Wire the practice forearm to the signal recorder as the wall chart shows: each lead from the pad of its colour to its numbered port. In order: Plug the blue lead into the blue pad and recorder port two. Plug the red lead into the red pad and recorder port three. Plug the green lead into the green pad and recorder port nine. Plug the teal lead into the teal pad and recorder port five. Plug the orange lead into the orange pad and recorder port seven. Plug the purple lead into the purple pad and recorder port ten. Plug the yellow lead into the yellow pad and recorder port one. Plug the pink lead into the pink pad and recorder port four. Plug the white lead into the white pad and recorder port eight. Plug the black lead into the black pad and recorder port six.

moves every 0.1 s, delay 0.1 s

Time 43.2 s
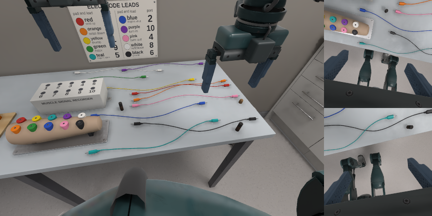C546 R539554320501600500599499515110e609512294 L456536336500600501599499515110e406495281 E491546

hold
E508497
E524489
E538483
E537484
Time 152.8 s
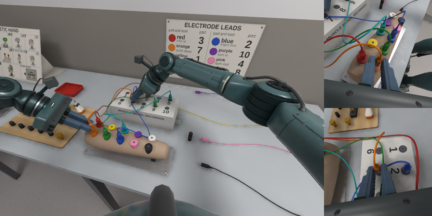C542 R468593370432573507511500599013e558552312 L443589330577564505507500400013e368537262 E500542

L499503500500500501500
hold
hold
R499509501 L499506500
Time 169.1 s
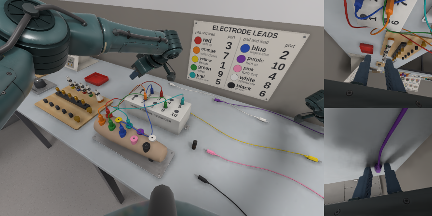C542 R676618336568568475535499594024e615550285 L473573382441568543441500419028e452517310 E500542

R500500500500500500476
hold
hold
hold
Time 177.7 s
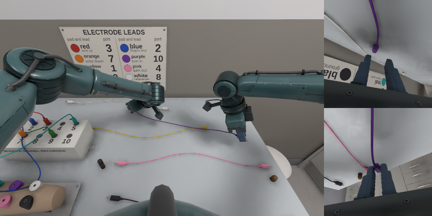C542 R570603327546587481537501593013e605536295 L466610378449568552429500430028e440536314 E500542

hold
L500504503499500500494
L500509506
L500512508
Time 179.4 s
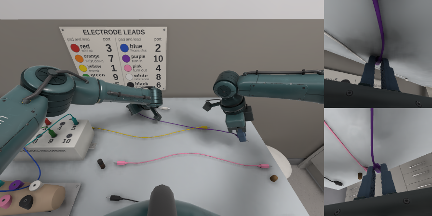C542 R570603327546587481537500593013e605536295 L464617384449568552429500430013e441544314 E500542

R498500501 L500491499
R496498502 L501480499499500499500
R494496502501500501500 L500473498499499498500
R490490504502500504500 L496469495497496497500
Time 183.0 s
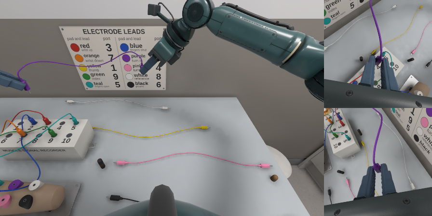C542 R484555356436574518527500596013e582534308 L403556339556574537555499417013e365537248 E500542

R499500500500500501500
L500500501500500500500
hold
L500500500
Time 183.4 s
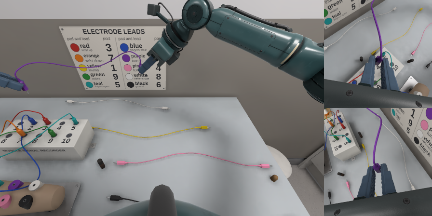C542 R483555357434573519527500596013e582534308 L402555339557573538556499417013e365537247 E500542

B499500501
B494500510
B485501527
B475501544
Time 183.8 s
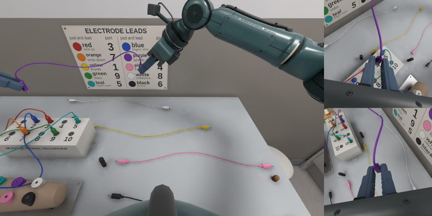C542 R483555356434573518527500596013e583534307 L402556338557573537556499417013e365537248 E500542

B468500555
B465500560
B467500558
B474500547
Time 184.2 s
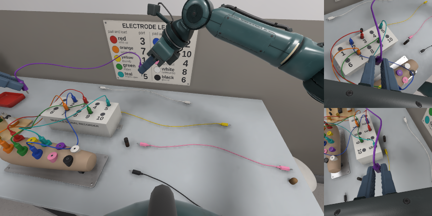C542 R483555357434573518527500596013e584534308 L402555339557573538556499417013e366537252 E500542

B483500531
B493500512
hold
hold
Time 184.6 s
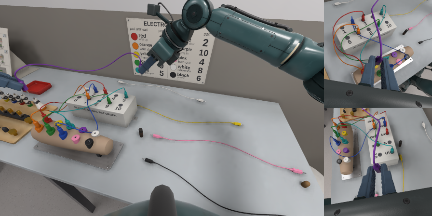C542 R483555357435573519527500596013e582534308 L402555339557573538556500417013e365537246 E500542

hold
hold
hold
hold
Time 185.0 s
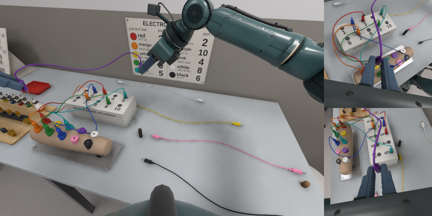C542 R483555357434573519527500596013e582534308 L402555339557573538556499417013e365537247 E500542

hold
hold
R494505502 L506504498e500495496
R487511504 L513510496
R477519506 L523517494
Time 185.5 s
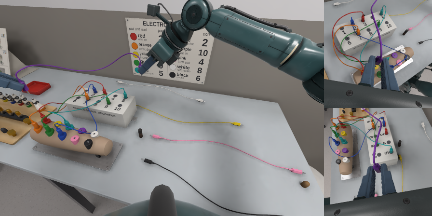C542 R482557357434573518527500596013e581535308 L403557338557573538556499417013e365538246 E500542

R470528509 L531523491
R464531510 L537527490
R462533510 L539528489
R465533510 L536529489
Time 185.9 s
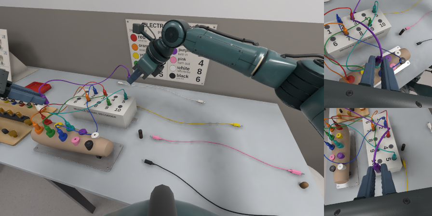C542 R470568360434573518527500596013e570540311 L416567335556573538556499417013e364539243 E500542

R471532509e470511501 L530529491501500500500
R481530505500501500500 L520527494
R490527503 L510525496
R497520501 L504519498
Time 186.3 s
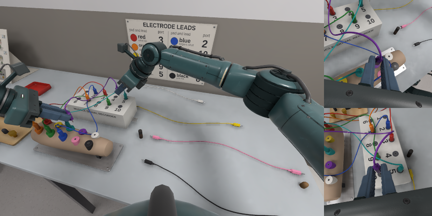C542 R457582364434573518527500596013e557546312 L429580331556573539556500417013e364540243 E500542

R500512501 L501512500
R500506500 L500506500
R500502500
hold
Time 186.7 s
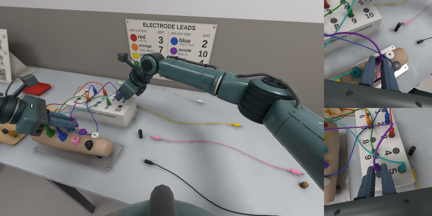C542 R456588364434573519527500596013e555550312 L430586331556573538556500417013e364540243 E500542

hold
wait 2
R500499501 L500499501
hold
L501500501
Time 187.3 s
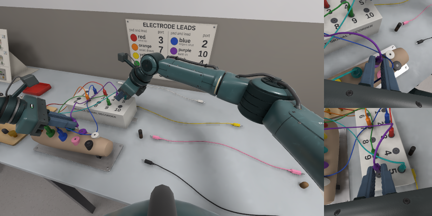C542 R456588365434573519528500596013e555550312 L430586331556573538556500417013e364540244 E500542

hold
hold
R500506497 L501505502
R501512495 L503509503
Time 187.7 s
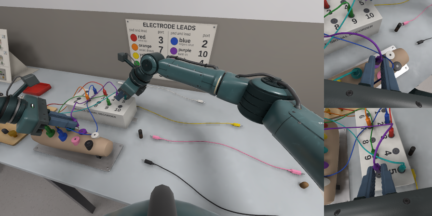C542 R456588365434573519527500596013e555550312 L430586331556573539556500417013e364540244 E500542

R501512497 L502509502
R501509499 L501507501
R500507499 L500507500
R500506500 L500506500
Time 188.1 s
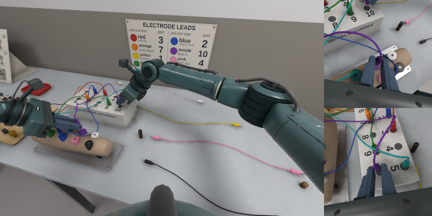C542 R456593363434573519527500596013e556553311 L431590332556573538556500417013e365541246 E500542

R500506500 L500505500
R500505500 L500505500
hold
L500503500
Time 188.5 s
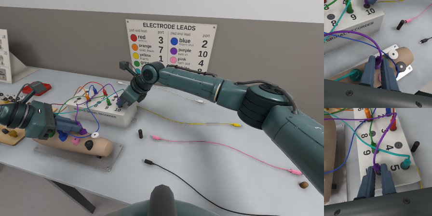C542 R456594364434573519528500596013e556554311 L431591332556573539556501417013e365541246 E500542

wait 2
R501509500 L500507500
R501515499 L500511500
R501519499 L500513500
R501520499 L500514500
